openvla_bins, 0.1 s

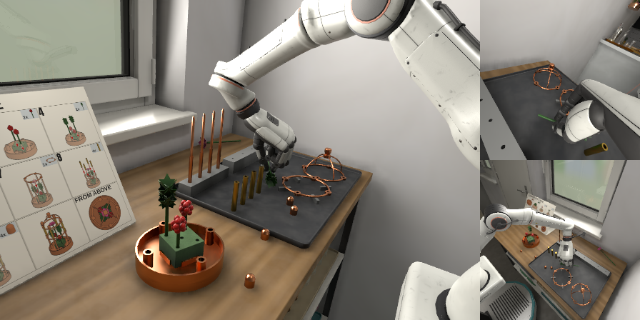R 88 19 994, -8 81 58, 99 14 -6, 0, tips 21 55 176, 23 76 178, 9 62 96, -14 57 85, -30 58 77. Base. Camera 412, 11 -93 -36

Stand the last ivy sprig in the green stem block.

128 127 127 128 128 128 0 128 128 128 128 128 128 128 128 126 127 128 126 128 129 127 128 128 128
